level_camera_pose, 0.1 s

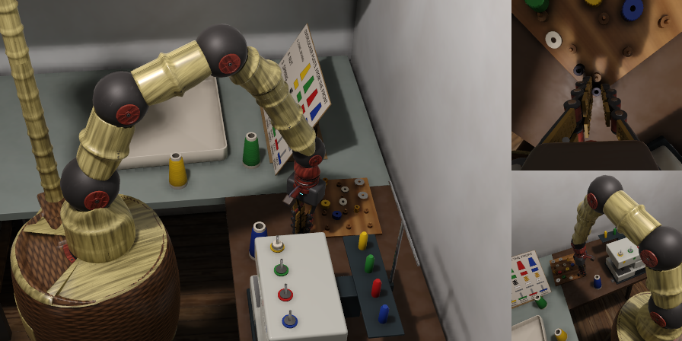R 131 1482 1350, -1 100 0, 83 1 -55, 14. Base. Camera 1521, 0 69 73, 100 0 0
R533871587499600500583501445014 B500500500

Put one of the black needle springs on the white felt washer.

R533869588499600500583501445012
